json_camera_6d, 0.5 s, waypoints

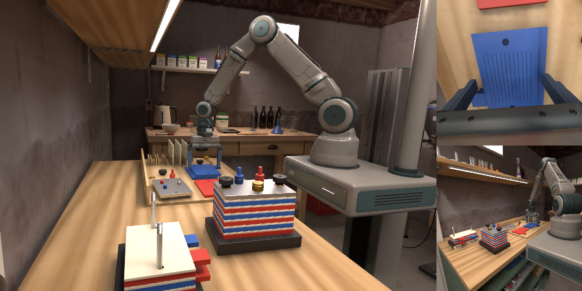R -57 78 1129, -4 98 17, -96 2 -29, 110. Base. Camera 1180, 4 -98 -17
{"arm": {"position": [-0.057, 0.078, 1.129], "rotation": [0.285, 0.177, -0.942, -0.958, 0.015, -0.286], "gripper": 0.110}, "base": [0.000, 0.000, 0.000]}

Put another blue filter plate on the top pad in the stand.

{"arm": {"position": [-0.057, 0.092, 1.132], "rotation": [0.284, 0.179, -0.942, -0.958, 0.014, -0.287], "gripper": 0.110}, "base": [0.000, 0.000, 0.000]}
